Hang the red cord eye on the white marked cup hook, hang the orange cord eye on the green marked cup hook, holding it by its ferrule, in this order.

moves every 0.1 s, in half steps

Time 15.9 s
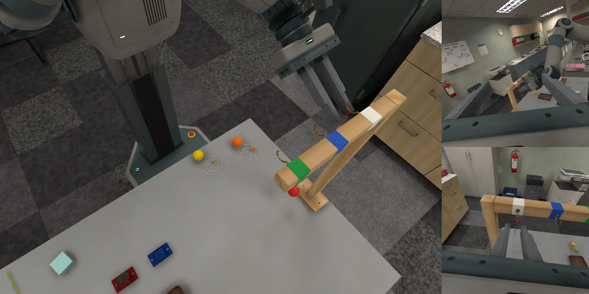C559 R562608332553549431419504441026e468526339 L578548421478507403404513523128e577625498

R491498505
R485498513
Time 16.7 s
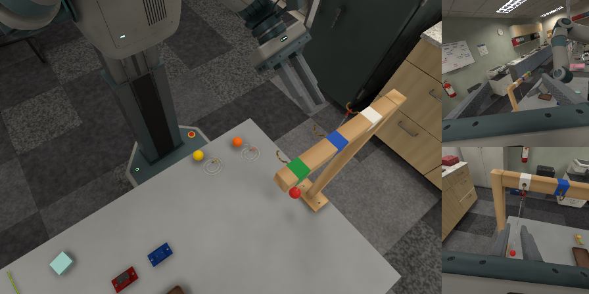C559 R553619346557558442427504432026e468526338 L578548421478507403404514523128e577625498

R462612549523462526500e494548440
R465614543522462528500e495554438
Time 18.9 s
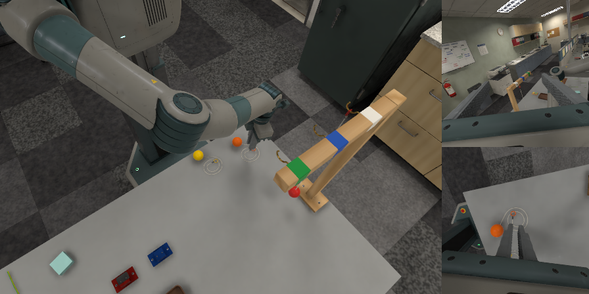C559 R529717378492600498530501404013e479607328 L578548421478508403404513523128e577625498

R491528511e504548526
R494514504498496504500e497534512
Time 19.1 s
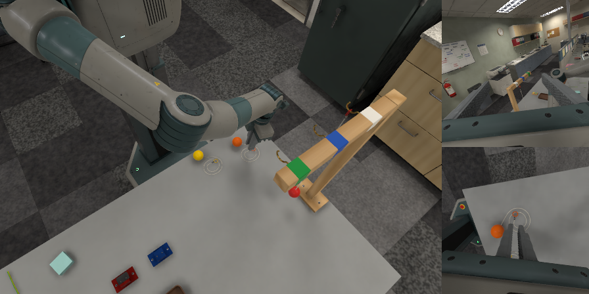C559 R529719379490599498532501405013e479611330 L578548421478507403404513523128e577625498

Re497522505
hold
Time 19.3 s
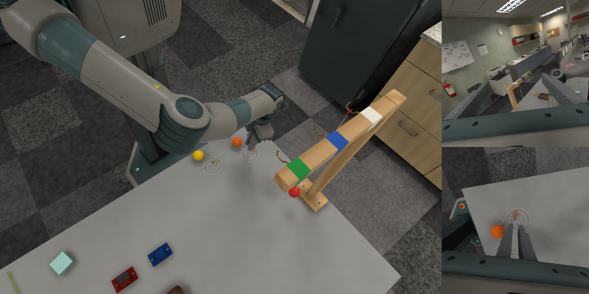C559 R529720379490599497532501405013e479613330 L578548421478508403404514523128e577625498

hold
hold
R498502504
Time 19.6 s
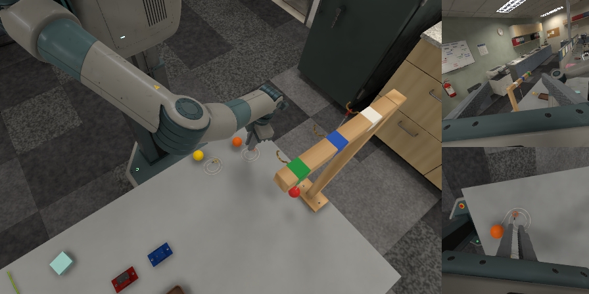C559 R529720379490599497532501405013e479614330 L578548421478507403404513523128e577625498

R497510505
R497526507498500499500
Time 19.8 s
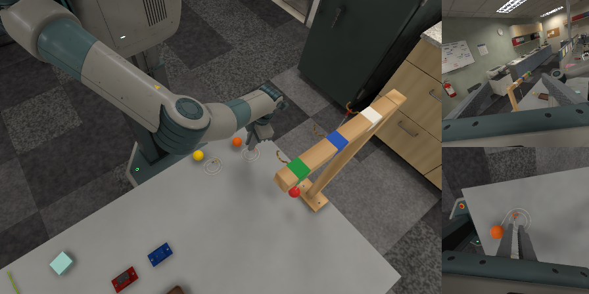C559 R529720379490599497532501405013e479614331 L578548421478507403404513523128e577625498

R497540507e493544519
R497548507e488560521
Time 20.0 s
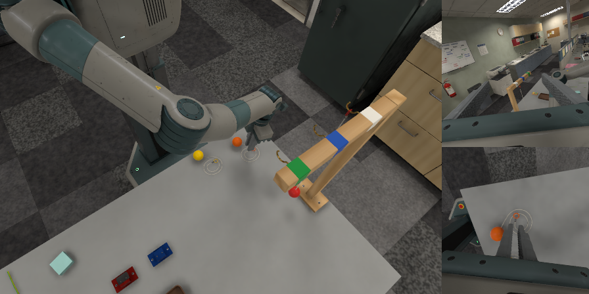C559 R529723380490599497532500405013e479617332 L578548421478507403404513523128e577625498

R497548503e485560517
R497540501
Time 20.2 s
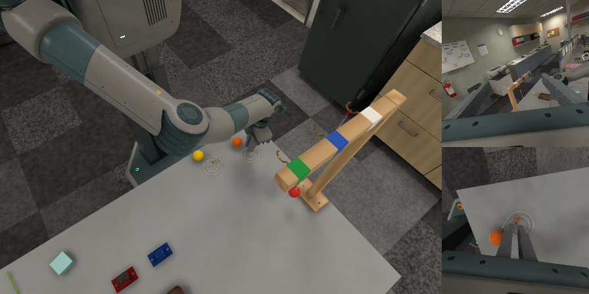C559 R529727380490599497532500405013e477622333 L578548421478507403404513523128e577625498

R496528498
R497516501
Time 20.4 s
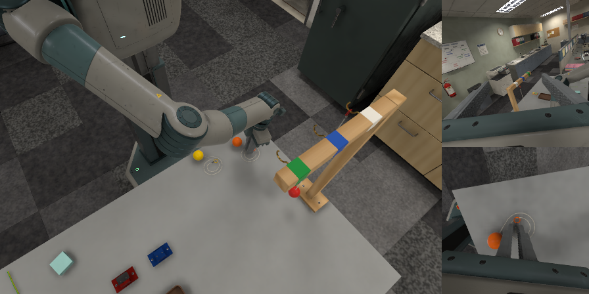C559 R528730380490599496532500405013e477624334 L578548421478508403404514523128e577625498

R497506501
hold
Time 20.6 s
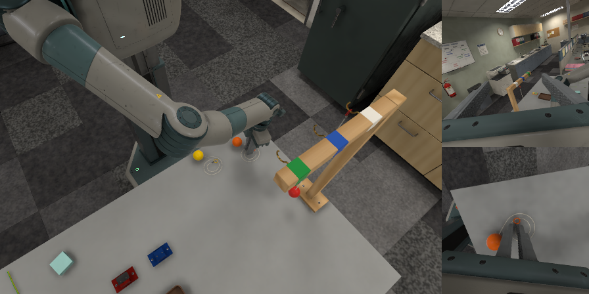C559 R529731380490599496532500405013e477625334 L578548421478507403404514523128e577625498

R497502501501502498487
hold
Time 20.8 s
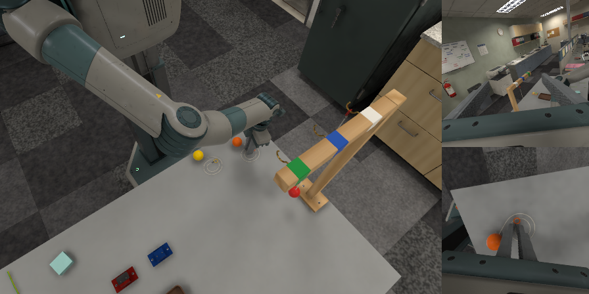C559 R529731380490599496532500405003e477625334 L578548421478507403404514523128e577625498

hold
hold
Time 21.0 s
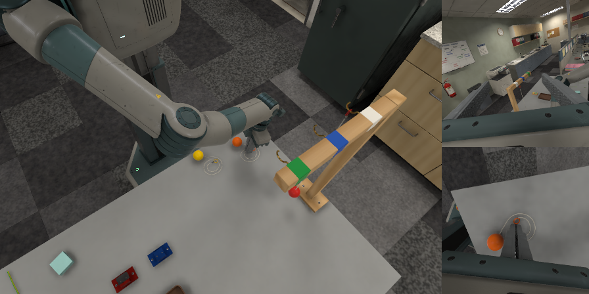C559 R529731380490599497532500405003e476625334 L578548421478507403404514523128e577625498

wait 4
R496496498
R496486498
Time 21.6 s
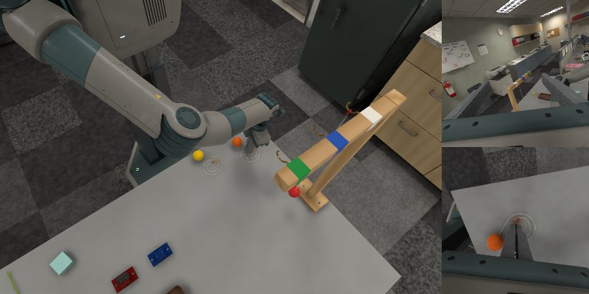C559 R528731380490599497532500405003e476625334 L578548421478507403404513523128e577625498

R496460498
R496430500
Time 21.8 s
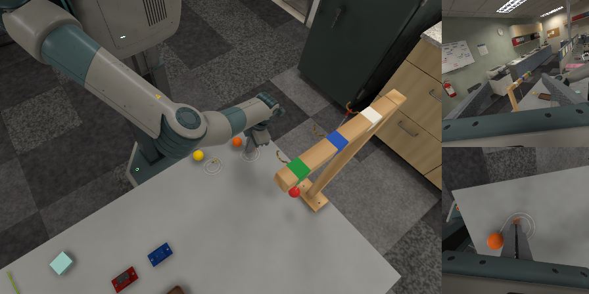C559 R528729380491599497531500405003e476624333 L578548421478507403404513523128e577625498

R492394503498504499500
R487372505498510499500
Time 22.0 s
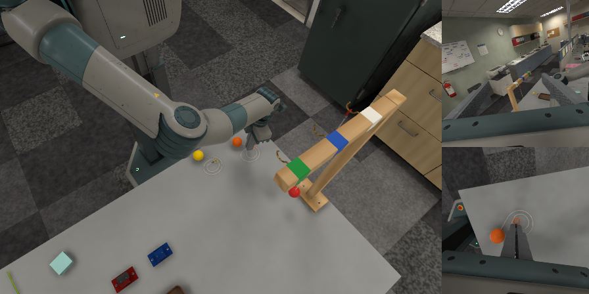C559 R528722380491600497531500405003e477619331 L578548421478507403404513523128e577625498

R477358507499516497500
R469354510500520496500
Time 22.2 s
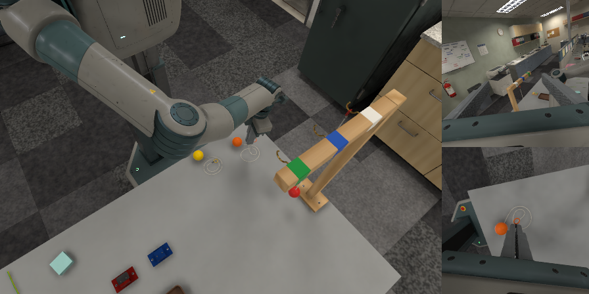C559 R527711381492600496527499404003e477612327 L578548421478507403404514523128e577625498

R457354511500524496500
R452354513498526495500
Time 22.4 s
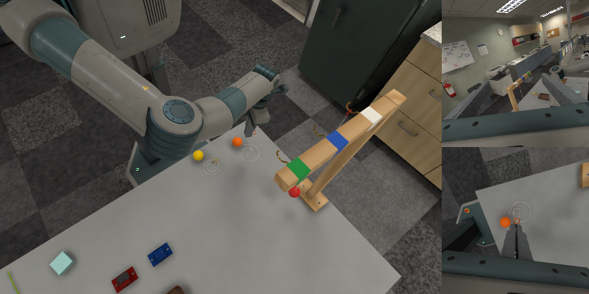C559 R525700382494600497521498402003e476605323 L578548421478507403404513523128e577625498

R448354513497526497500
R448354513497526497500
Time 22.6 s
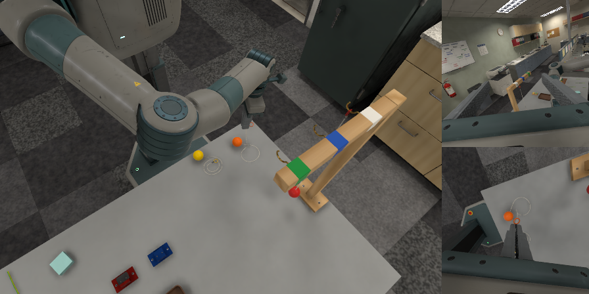C559 R521688383495600497514497401003e475598319 L578548421478507403404513523128e577625498

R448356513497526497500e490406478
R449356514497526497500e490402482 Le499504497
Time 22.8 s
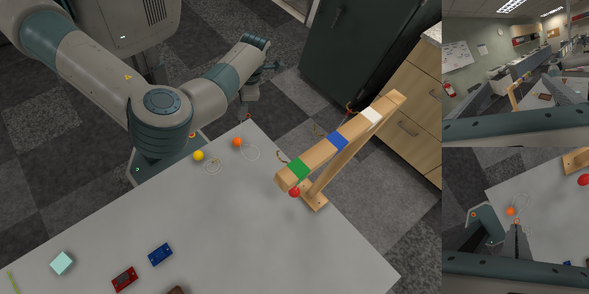C559 R517676384496600496507496400003e473591317 L578548421478507403404513523128e577625497

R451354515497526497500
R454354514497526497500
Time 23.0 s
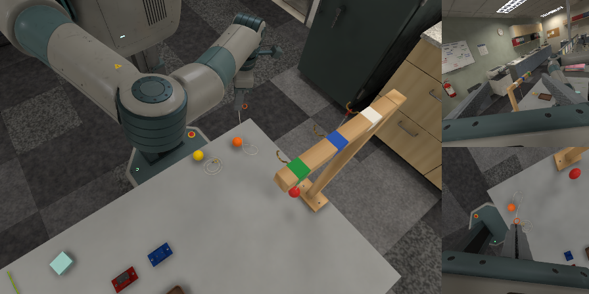C559 R513665385498600495500495400003e473582316 L578548421478507403404513523128e577625497

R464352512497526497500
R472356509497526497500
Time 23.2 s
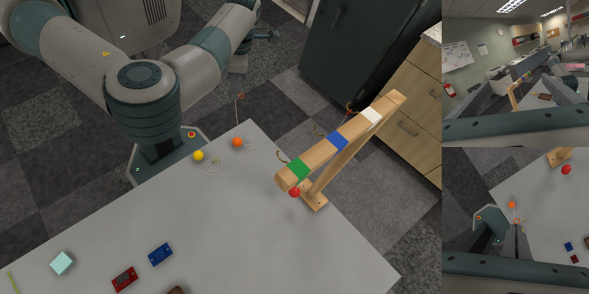C559 R510653386499600495493495400003e471574315 L578548421478507403404513523128e577625497

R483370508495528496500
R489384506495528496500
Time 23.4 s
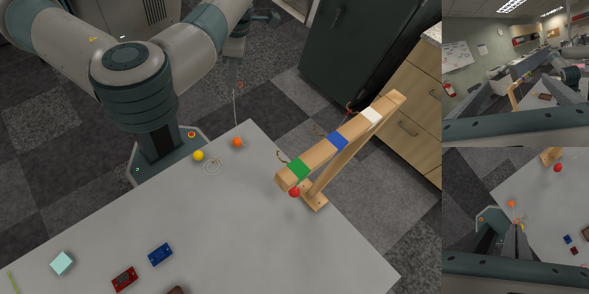C559 R509642386500600494485494401003e470567315 L578548421478507403404514523128e577625497

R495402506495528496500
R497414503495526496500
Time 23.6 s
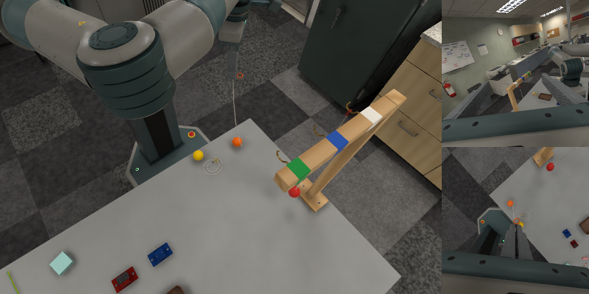C559 R508634387501600493477493403003e470561316 L578548421478507403404514523128e577625497

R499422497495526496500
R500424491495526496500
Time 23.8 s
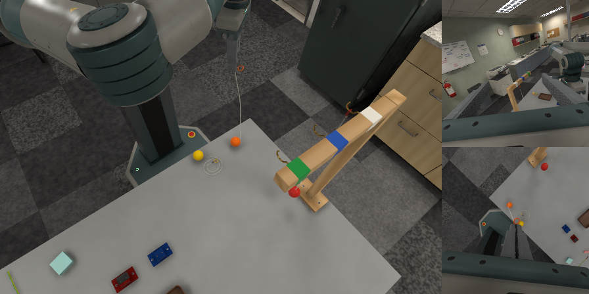C559 R509628387501600491470492405003e469556317 L578548421478507403404513523128e577625497

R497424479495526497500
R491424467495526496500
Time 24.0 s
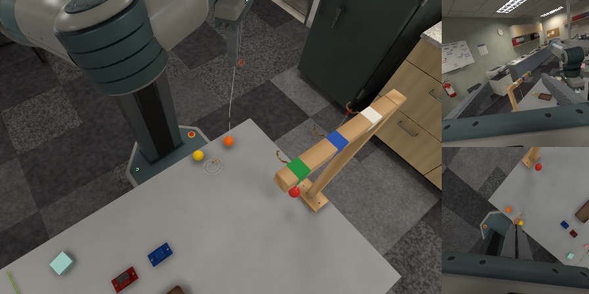C559 R509622386502599490463491407003e467551318 L578548421478507403404513523128e577625497

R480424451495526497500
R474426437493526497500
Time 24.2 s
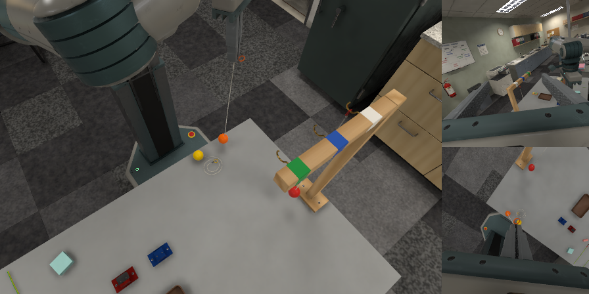C559 R508616382502599488457490410003e464547316 L578548421478507403404513523128e577625497

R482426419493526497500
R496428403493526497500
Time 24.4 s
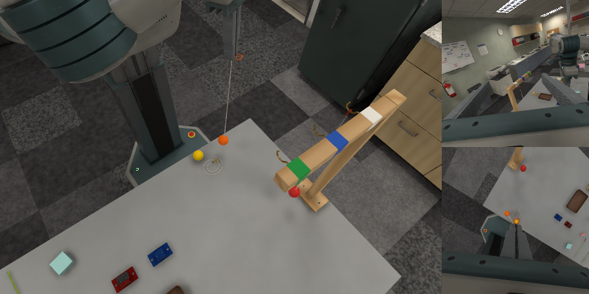C559 R506610376502599486450489414003e459543314 L578548421478507403404514523128e577625497

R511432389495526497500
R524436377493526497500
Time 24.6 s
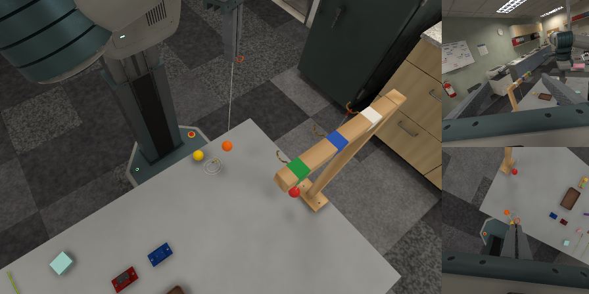C559 R507604368501599485444488418003e454540311 L578548421478507403404514523128e577625497

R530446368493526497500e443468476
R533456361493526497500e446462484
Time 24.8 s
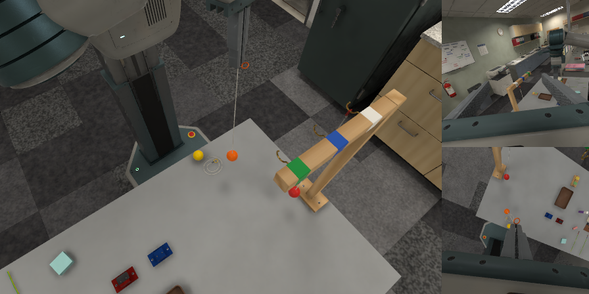C559 R510600358501599483438488422003e449539308 L578548421478507403404513523128e577625497

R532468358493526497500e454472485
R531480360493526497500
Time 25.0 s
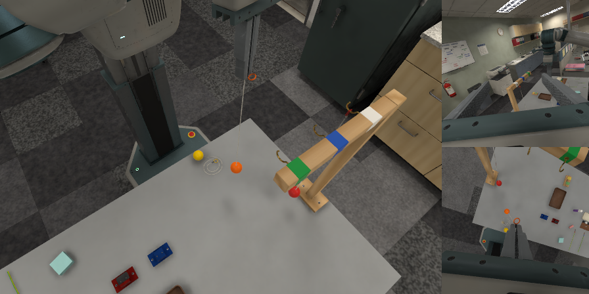C559 R512597347500598482433486427003e445536307 L578548421478507403404513523128e577625497

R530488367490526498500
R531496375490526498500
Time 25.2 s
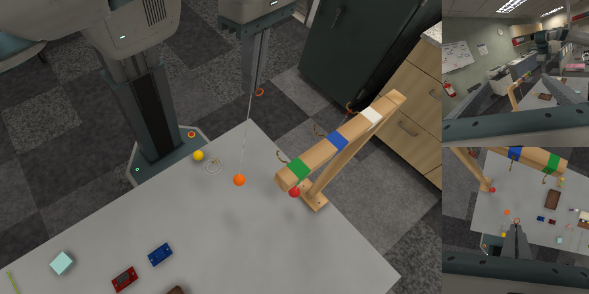C559 R515596336499598480427486433003e443536305 L578548421478507403404514523128e577625497

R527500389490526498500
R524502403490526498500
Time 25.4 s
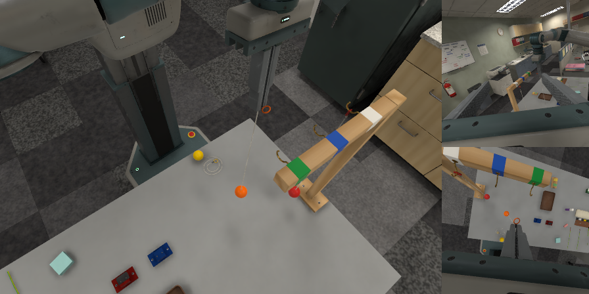C559 R518596326498598478423484439003e442537304 L578548421478508403404513523128e577625497

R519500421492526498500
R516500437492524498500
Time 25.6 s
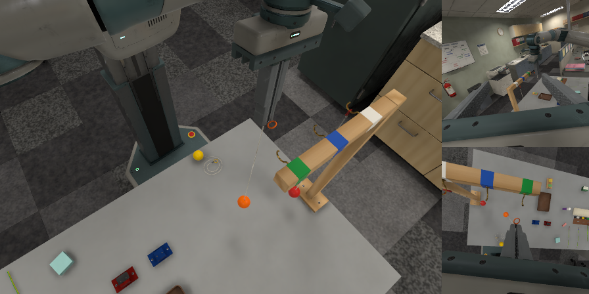C559 R520596319496597476418483445003e442537304 L578548421478507403404513523128e577625497

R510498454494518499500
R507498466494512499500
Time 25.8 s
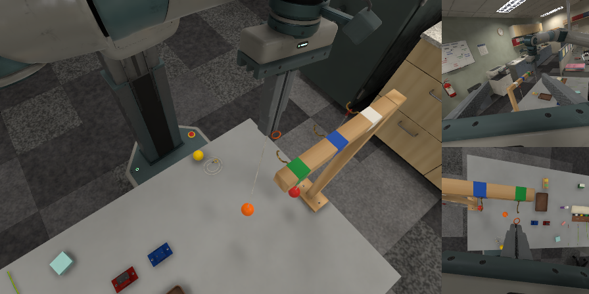C559 R521596315495597475415483450003e443538305 L578548421478507403404513523128e577625497

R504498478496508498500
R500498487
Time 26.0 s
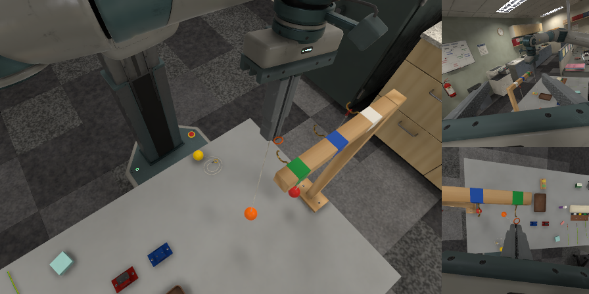C559 R522596312494596474414482453003e444538305 L578548421478507403404513523128e577625497

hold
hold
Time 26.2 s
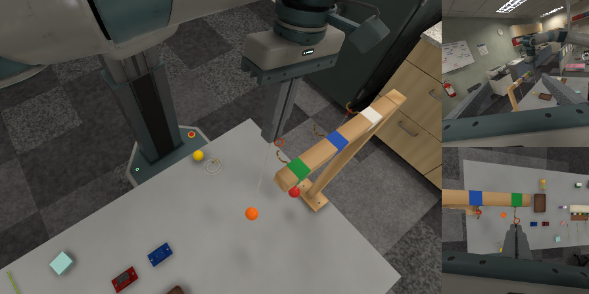C559 R522596312494596474413482454003e444538305 L578548421478507403404513523128e577625497

hold
hold
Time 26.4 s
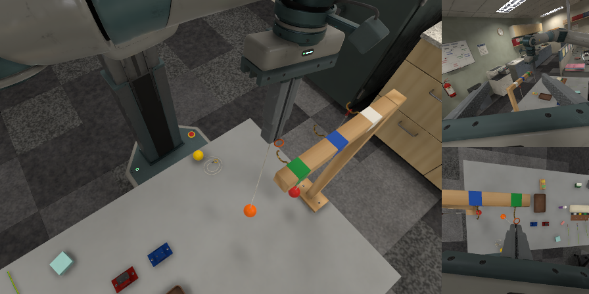C559 R522596311494596474413482454003e444538305 L578548421478507403404514523128e577625497

hold
hold
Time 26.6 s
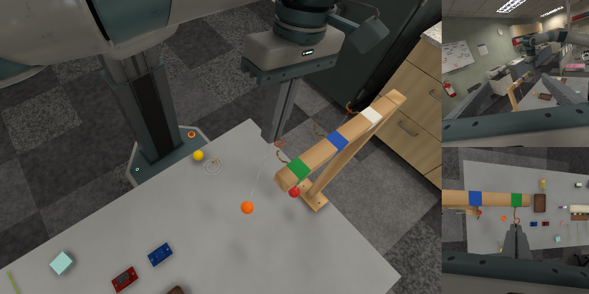C559 R522596311494596474413482454003e444538305 L578548421478507403404514523128e577625497

hold
hold
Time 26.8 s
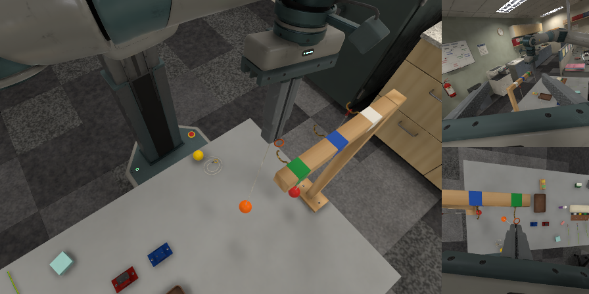C559 R522596311494596474413482454003e444538305 L578548421478507403404513523128e577625497

R497500501
R498504499497500497500
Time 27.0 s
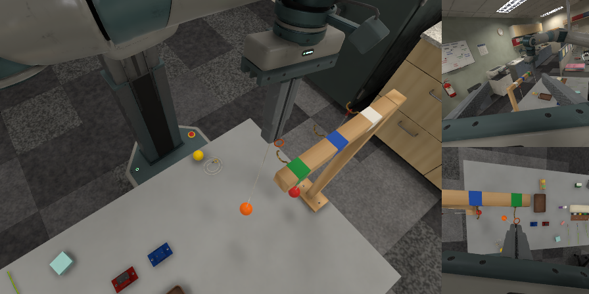C559 R522596311494596474413482454003e444538305 L578548421478507403404513523128e577625497

R499510497497500492500
R499514497496498489500
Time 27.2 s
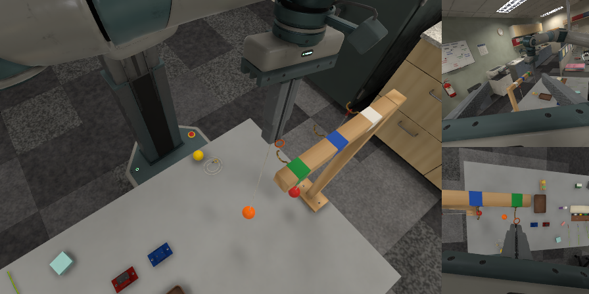C559 R522597311496596473413483454003e443538304 L578548421478507403404513523128e577625497

R498516495496500489500
R500518496495500491500
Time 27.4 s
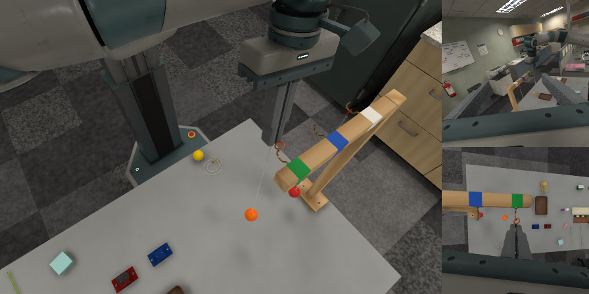C559 R522598311499596472413485454003e442539303 L578548421478507403404513523128e577625497

R497518497494500493500
R499518497494500493500
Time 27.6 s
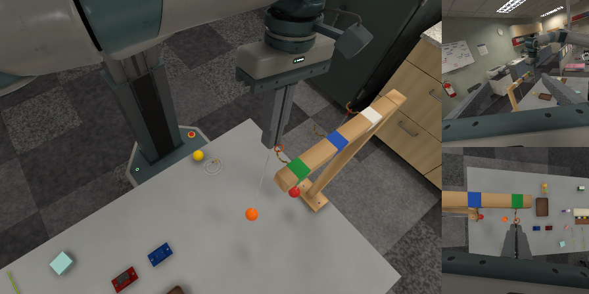C559 R523600310501596470412486454003e441539302 L578548421478508403404514523128e577625497

R498518499489502491500
R499518497484502486500
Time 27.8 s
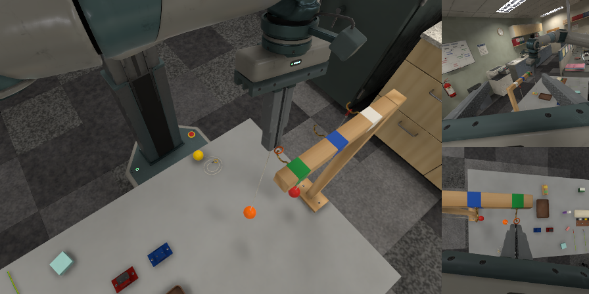C559 R523601310503595468412487454003e441540302 L578548421478507403404513523128e577625497

R499516497476502480500
R499514497471502478500
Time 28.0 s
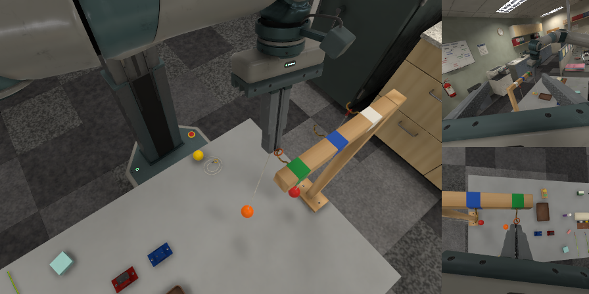C559 R523603310507593463411489456003e440539301 L578548421478507403404513523128e577625497

R500512496465502475500
R501510494463502476500
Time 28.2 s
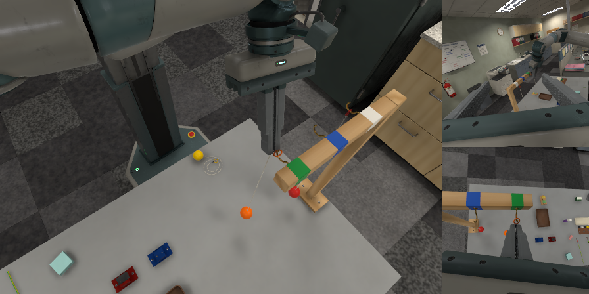C559 R523604310512588454410490457003e439539302 L578548421478507403404514523128e577625497

R503508493461500475500
R503508493461498475500
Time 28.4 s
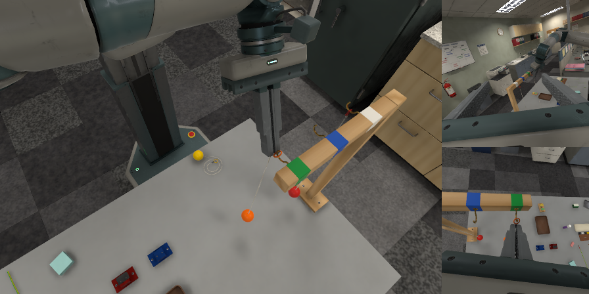C559 R524605309518582445409492459003e439538302 L578548421478507403404514523128e577625497

R503508493461498475500e517492515
R502508490461498475500
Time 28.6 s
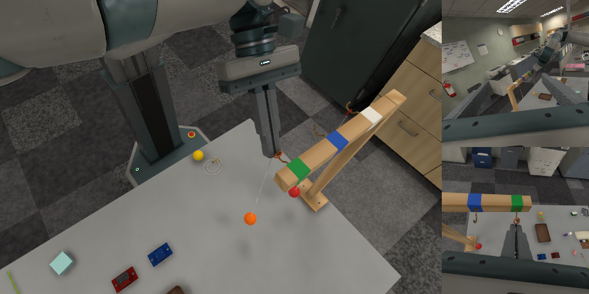C559 R524606308523574437409493459003e440537303 L578548421478507403404513523128e577625497

R502506490461496475500
R502506490459496475500
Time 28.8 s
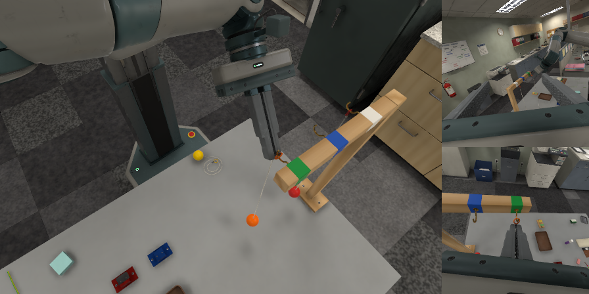C559 R525606307529565429409495459003e442537304 L578548421478507403404513523128e577625497

R502506490458494476500
R502506490460494477500
